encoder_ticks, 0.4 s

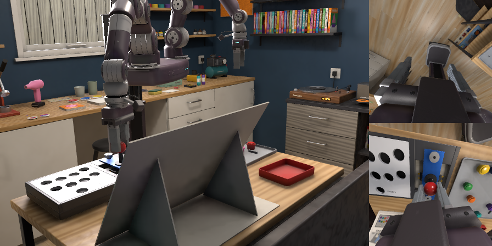R joints 74 46 29 66 0 39 112, 193 -647 929, 0 -1 -100, 11 99 -1, 33. L joints 0 11 14 118 0 36 0, 380 190 1087, 0 0 -100, 0 -100 0, 94. Torso joints 800. Base. Camera 736 -1547 1263, -34 91 -25, 94 34 -3
2890,2571,2376,2800,2050,2487,3322,33,2053,2177,2205,3396,2047,2463,2044,94,800,0,0,2048

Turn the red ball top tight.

2890,2571,2376,2800,2048,2487,3330,48,2052,2178,2205,3395,2047,2463,2044,94,800,0,0,2048
